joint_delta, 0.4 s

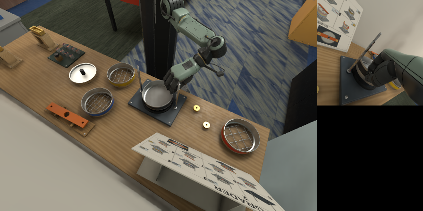R joints -17 -3 97 -58 -98 88, 478 -82 79, 4 -36 -93, 19 -91 36, 0, tips 20 47 148, 27 65 150, 5 61 150, -16 67 146. Torso joints 756. Base. Camera 868 -249 656, -48 12 -87, 23 97 0

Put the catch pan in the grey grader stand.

R494503466478510527500t498518493i500487495m501494497r500497499 B500500500
